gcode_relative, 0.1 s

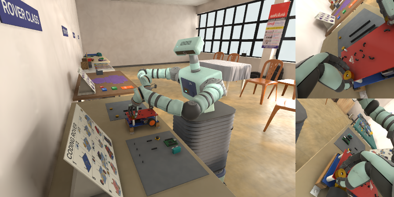R 426 -43 102, 0 -1 -100, 11 99 -1, 17, tips 11 25 104, 20 55 105, 6 55 105. L 580 57 106, -1 2 -100, -37 93 2, 22, tips 12 -24 103, 20 -59 105, 5 -58 105. Base. Camera 793 930 560, -31 -88 -35, -94 34 -1

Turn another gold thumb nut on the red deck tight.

T1 G91 G1 X-0.3 Y0.2 Z0.4 A-0.1 B0.1 C-11.9 S2.6
T1 M100 (index) -0.1 -1.0 -0.5
T2 G91 G1 X0.0 Y0.0 Z0.0 A-0.1 B-0.1 C12.0 S22.3
T2 M100 (thumb) 0.3 1.0 0.3
